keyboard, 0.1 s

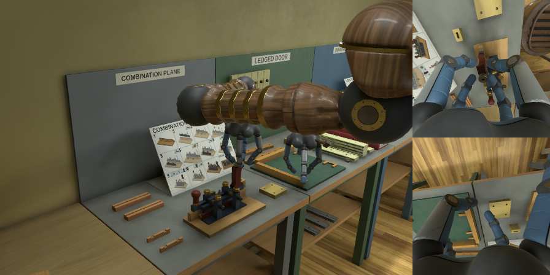R 388 615 1360, 0 100 0, -98 0 18, 30, tips 0 -25 179, 147 0 157, 0 25 179, -146 0 157. L 140 555 1312, 0 100 -1, 97 0 -25, 42, tips 0 30 179, 31 0 179, 1 -31 179, -31 3 179. Base. Camera 728, 0 33 94, 100 -1 0

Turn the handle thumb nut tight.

R> s1 x1 L> a10 w1 x2 middle -2 -1 0
